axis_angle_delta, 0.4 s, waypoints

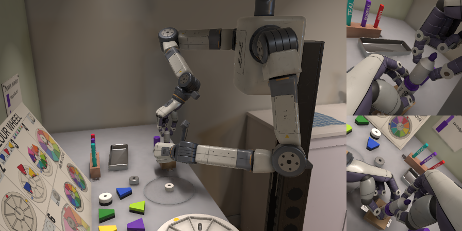R 409 7 148, 0 -1 -100, 93 36 0, 9, tips 16 31 124, 15 65 125, 7 44 68, -10 40 59, -21 39 54. L 409 10 77, -13 -89 -44, -99 15 0, 23, tips 16 -28 124, 26 -66 125, 4 -66 125, -10 -43 56, -22 -41 51. Camera 386 1118 568, 0 -95 -30, -100 0 0

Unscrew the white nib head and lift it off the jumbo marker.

right position: 0.0 0.1 0.0; rotation: 0.00 0.00 1.00 51.8; gripper: 0.0; thumb: 0.1 1.6 -0.4; index: 0.2 -1.6 -0.5; middle: 0.0 0.0 -0.4; ring: 0.0 0.2 -0.3; little: 0.0 0.1 -0.2
left position: 0.0 0.0 0.0; rotation: -0.66 0.63 -0.41 0.1; gripper: 0.8; thumb: 0.5 -4.1 -2.1; index: -0.5 2.1 -0.8; middle: 0.1 2.0 -0.9; ring: 0.0 0.0 -0.1; little: 0.1 0.1 0.1
